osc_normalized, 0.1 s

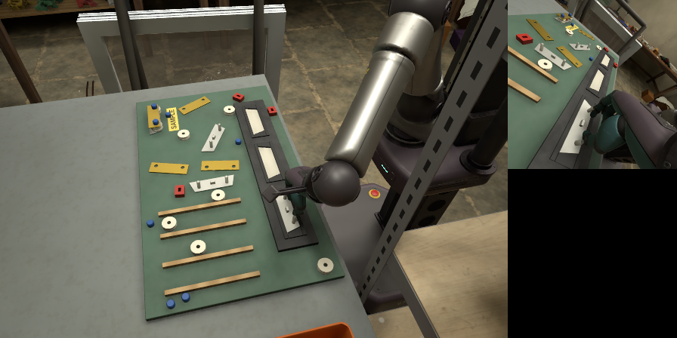R 450 196 46, 3 -1 -100, -1 -100 1, 16, tips 15 27 123, 15 72 125, 6 45 63, -10 43 56, -22 42 52. Base. Camera 655 669 737, -15 -65 -75, -97 23 1

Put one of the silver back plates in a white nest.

[0.001, 0.002, -0.003, 0.000, 0.000, 0.000, 0.81, 0.002, 0.011, 0.000, 0.000, 0.000, 0.000, 0.000, 0.000, 0.000, 0.000, 0.000, 0.000, 0.000, 0.001, -0.006, 0.000, 0.000, 0.000]
